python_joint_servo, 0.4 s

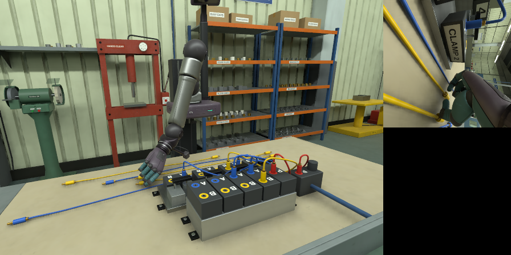R joints 16 64 -18 103 25 -36 -48, 488 -363 827, -14 -69 -71, 98 -20 0, 11, tips 17 29 106, 17 65 108, 6 44 74, -10 40 66, -21 39 59. Torso joints 745. Base. Camera 1193 -436 1212, -90 35 -25, 37 93 -3
arm.servo_j([0.282, 1.125, -0.312, 1.794, 0.433, -0.625, -0.832])
arm.gripper.move(0.011)
arm.move_thumb(0.017, 0.029, 0.106)
arm.move_index(0.017, 0.065, 0.108)
arm.move_middle(0.006, 0.044, 0.074)
arm.move_ring(-0.010, 0.040, 0.066)
arm.move_little(-0.021, 0.039, 0.059)
torso.move(0.745)
base.move(0.000, 0.000, 0.000)

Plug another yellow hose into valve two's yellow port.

arm.servo_j([0.284, 1.142, -0.309, 1.786, 0.433, -0.634, -0.827])
arm.gripper.move(0.008)
arm.move_thumb(0.018, 0.032, 0.106)
arm.move_index(0.018, 0.062, 0.107)
arm.move_middle(0.006, 0.044, 0.075)
arm.move_ring(-0.010, 0.040, 0.065)
arm.move_little(-0.020, 0.039, 0.059)
